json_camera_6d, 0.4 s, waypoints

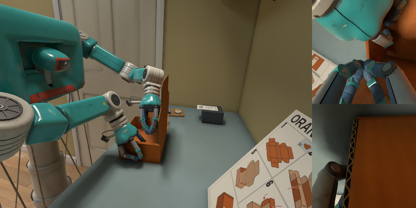R -62 185 569, 47 87 17, 76 -49 43, 11, tips 0 -11 122, 13 0 119, 0 13 121, -11 0 122. L -22 92 553, -5 94 -33, -54 25 81, 3, tips 0 8 124, 6 0 125, 0 -8 125, -6 0 124. Base. Camera 373, 2 -95 -30
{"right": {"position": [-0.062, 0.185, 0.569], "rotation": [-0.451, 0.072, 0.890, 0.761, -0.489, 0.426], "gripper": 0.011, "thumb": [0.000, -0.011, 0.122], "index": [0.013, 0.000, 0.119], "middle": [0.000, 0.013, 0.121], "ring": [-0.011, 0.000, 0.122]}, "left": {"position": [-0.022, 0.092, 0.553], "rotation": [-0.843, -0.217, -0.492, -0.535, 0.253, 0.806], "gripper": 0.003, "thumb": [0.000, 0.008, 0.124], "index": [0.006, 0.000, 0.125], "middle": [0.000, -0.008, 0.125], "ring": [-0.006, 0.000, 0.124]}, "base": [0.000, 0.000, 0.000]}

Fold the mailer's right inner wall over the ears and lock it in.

{"right": {"position": [-0.062, 0.187, 0.570], "rotation": [-0.449, 0.077, 0.890, 0.755, -0.499, 0.424], "gripper": 0.000, "thumb": [0.000, 0.011, 0.105], "index": [-0.012, 0.000, 0.100], "middle": [0.000, -0.017, 0.097], "ring": [0.021, 0.000, 0.095]}, "left": {"position": [-0.019, 0.111, 0.534], "rotation": [-0.846, -0.185, -0.501, -0.532, 0.231, 0.814], "gripper": 0.000, "thumb": [0.000, 0.003, 0.121], "index": [-0.003, 0.000, 0.120], "middle": [0.000, 0.000, 0.121], "ring": [0.001, 0.000, 0.120]}, "base": [0.000, 0.000, 0.000]}
